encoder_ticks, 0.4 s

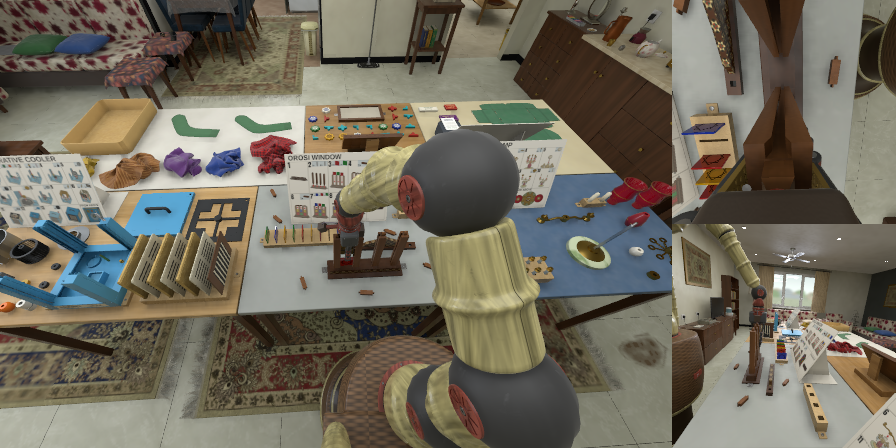R joints -20 5 39 103 0 34 106, 437 160 126, 0 -1 -100, -100 -7 0, 16. Torso joints 230. Base. Camera 2 196 915, 58 0 -81, 1 -100 0
1820,2108,2491,3223,2052,2435,3252,16,230,0,0,2048

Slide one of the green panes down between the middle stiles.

1821,2083,2470,3231,2051,2474,3252,16,230,0,0,2048
